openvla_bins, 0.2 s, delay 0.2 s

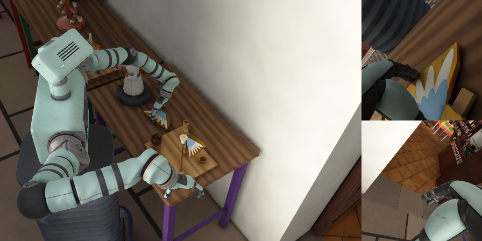R 5 221 1091, -6 68 73, 99 -7 15, 81, tips 13 -10 103, 18 89 104, 3 90 105. L -121 -31 1984, 0 72 69, 61 -55 57, 81, tips 13 16 101, 18 -91 103, 4 -92 104. Base. Camera 1433, 6 -68 -73

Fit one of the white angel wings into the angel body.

128 128 128 128 128 128 255 128 128 128 128 128 128 128 128 128 137 124 107 123 139 106 253 128 128 128 128 128 128 128 128 128 128 128 128
